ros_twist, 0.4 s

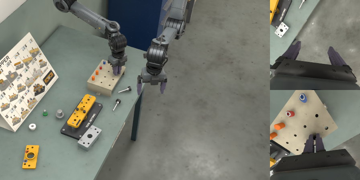R 132 -71 74, 0 0 -100, -51 86 0, 11. L 490 29 293, 0 0 -100, 0 100 0, 94. Base. Camera 1592 -303 1461, -68 16 -72, 14 99 8

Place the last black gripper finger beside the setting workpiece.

right_twist: {linear: {x: 0.007, y: -0.006, z: 0.105}, angular: {x: 0.00, y: 0.00, z: -0.02}}
right_gripper: {position: 0.000}
left_twist: {linear: {x: 0.000, y: 0.000, z: 0.000}, angular: {x: 0.00, y: 0.00, z: 0.00}}
left_gripper: {position: 0.094}
cmd_vel: {linear: {x: 0.000, y: 0.000}, angular: {z: 0.000}}
